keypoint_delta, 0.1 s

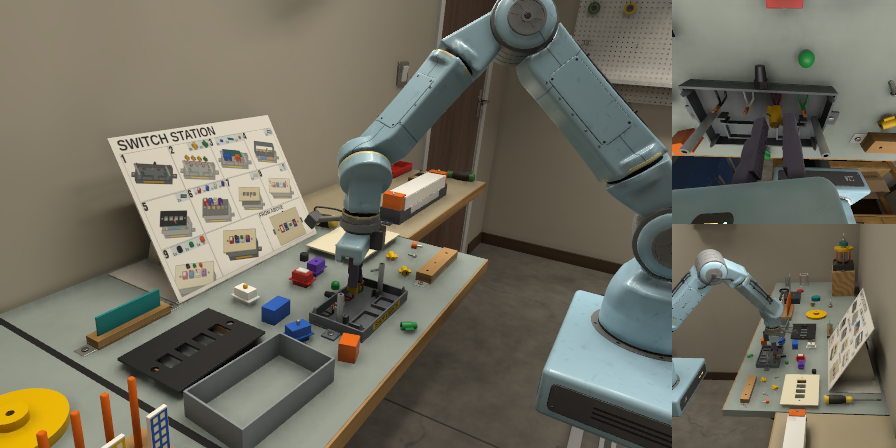R 55 386 797, 0 100 1, 28 0 96, 18. Camera 437, 2 34 94, 100 -5 0

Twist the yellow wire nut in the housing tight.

R498511500506500505498500495
